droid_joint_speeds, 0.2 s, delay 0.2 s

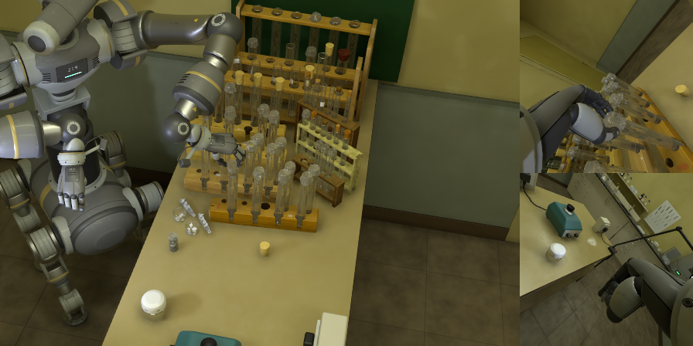R joints 124 44 -104 129 -123 97 -71, 570 -150 241, 4 -7 -100, 90 -43 7, 0, tips 18 37 67, 15 39 104, 5 36 63, -9 34 55, -19 32 51. L joints 133 35 -125 107 67 -104 119, 625 257 236, -8 34 -94, -55 -80 -24, 24, tips 13 -21 104, 20 -57 106, 5 -56 105, -8 -36 47, -18 -35 43. Torso joints 191. Camera 1750 -446 1501, -58 41 -70, 55 83 3

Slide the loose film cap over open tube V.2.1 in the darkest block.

[0.00, 0.00, 0.00, 0.00, 0.00, 0.00, 0.00, 1.00, 0.000, 0.000, 0.000, 0.000, 0.000, 0.000, 0.000, 0.000, 0.000, 0.000, 0.000, 0.000, 0.000, 0.000, 0.000, 0.01, 0.03, 0.00, 0.05, 0.00, -0.01, 0.01, 0.89, 0.000, 0.000, 0.000, -0.002, 0.005, -0.002, 0.000, 0.000, 0.000, 0.000, 0.000, 0.000, 0.000, 0.000, 0.000, 0.000]
